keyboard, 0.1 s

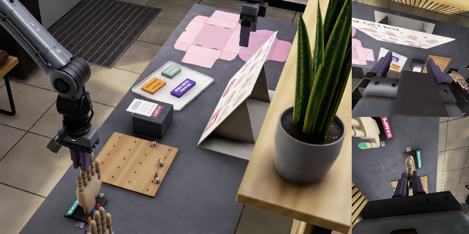R -226 956 962, 0 100 0, -94 0 34, 15. L 253 786 1386, 0 100 0, -35 0 -94, 94. Base. Camera 1163, 2 63 77, 100 -3 0

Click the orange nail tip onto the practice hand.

R> z12
